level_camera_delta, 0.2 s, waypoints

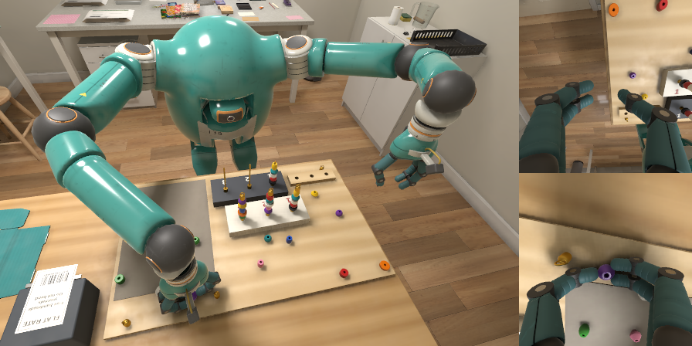R -118 613 182, 0 100 0, -89 0 -45, 15, tips 0 -17 129, 12 15 131, -12 14 130. L 338 451 401, 1 100 0, -100 1 -8, 34, tips 0 26 145, 12 -25 147, -12 -25 146. Base. Camera 622, 4 74 67, 100 -5 0

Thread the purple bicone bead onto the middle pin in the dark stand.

R500500500500500500496t500502500i500498499m500499500 L500500500500500500501t500500500i500500500m500501500
